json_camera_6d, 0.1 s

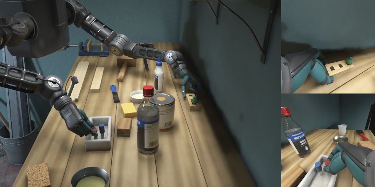R -165 138 1026, 63 62 46, 21 43 -88, 4, tips 15 33 125, 16 59 126, 7 45 62, -10 43 56. L 235 12 1350, -17 93 -32, -98 -14 11, 22, tips 15 -21 124, 16 -72 125, 6 -45 63, -10 -43 56. Camera 633, -1 -90 -44
{"right": {"position": [-0.165, 0.138, 1.026], "rotation": [0.746, -0.649, -0.146, 0.206, 0.434, -0.877], "gripper": 0.004, "thumb": [0.015, 0.033, 0.125], "index": [0.016, 0.059, 0.126], "middle": [0.007, 0.045, 0.062], "ring": [-0.010, 0.043, 0.056]}, "left": {"position": [0.235, 0.012, 1.350], "rotation": [-0.053, -0.337, -0.940, -0.985, -0.140, 0.105], "gripper": 0.022, "thumb": [0.015, -0.021, 0.124], "index": [0.016, -0.072, 0.125], "middle": [0.006, -0.045, 0.063], "ring": [-0.010, -0.043, 0.056]}}

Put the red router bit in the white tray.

{"right": {"position": [-0.165, 0.137, 1.026], "rotation": [0.746, -0.649, -0.146, 0.206, 0.434, -0.877], "gripper": 0.009, "thumb": [0.015, 0.028, 0.124], "index": [0.015, 0.064, 0.125], "middle": [0.006, 0.045, 0.062], "ring": [-0.010, 0.042, 0.056]}, "left": {"position": [0.235, 0.011, 1.350], "rotation": [-0.053, -0.337, -0.940, -0.984, -0.141, 0.106], "gripper": 0.007, "thumb": [0.017, -0.037, 0.121], "index": [0.017, -0.055, 0.121], "middle": [0.006, -0.045, 0.063], "ring": [-0.010, -0.043, 0.056]}}
